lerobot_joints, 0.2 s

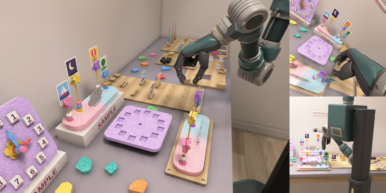R joints 5 4 -26 135 -31 -113 44, 410 -111 995, 5 -1 -100, 81 -58 5, 22, tips 15 28 125, 24 65 126, 6 65 126, -10 41 65, -21 39 59. Torso joints 801. Base. Camera 669 381 1255, -20 -83 -52, -97 23 1
{"j1.pos": 4.8, "j2.pos": 3.9, "j3.pos": -26.1, "j4.pos": 134.6, "j5.pos": -31.1, "j6.pos": -112.7, "j7.pos": 44.2, "grip.pos": 23, "thumb_x.pos": 15.4, "thumb_y.pos": 28.2, "thumb_z.pos": 124.7, "index_x.pos": 24.2, "index_y.pos": 65.5, "index_z.pos": 126.1, "middle_x.pos": 6.0, "middle_y.pos": 65.2, "middle_z.pos": 125.7, "ring_x.pos": -9.7, "ring_y.pos": 40.6, "ring_z.pos": 64.9, "little_x.pos": -21.3, "little_y.pos": 39.2, "little_z.pos": 59.1, "t1.pos": 801.2, "forward.pos": 0.0, "left.pos": 0.0, "turn_left.pos": 0.0}

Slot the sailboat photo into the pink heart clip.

{"j1.pos": 2.9, "j2.pos": 9.8, "j3.pos": -16.8, "j4.pos": 134.6, "j5.pos": -22.0, "j6.pos": -107.4, "j7.pos": 42.4, "grip.pos": 22, "thumb_x.pos": 14.5, "thumb_y.pos": 29.2, "thumb_z.pos": 124.7, "index_x.pos": 24.2, "index_y.pos": 64.5, "index_z.pos": 126.1, "middle_x.pos": 6.0, "middle_y.pos": 65.3, "middle_z.pos": 125.7, "ring_x.pos": -9.7, "ring_y.pos": 40.6, "ring_z.pos": 66.2, "little_x.pos": -20.9, "little_y.pos": 39.3, "little_z.pos": 59.5, "t1.pos": 800.8, "forward.pos": -0.1, "left.pos": -0.1, "turn_left.pos": 0.0}
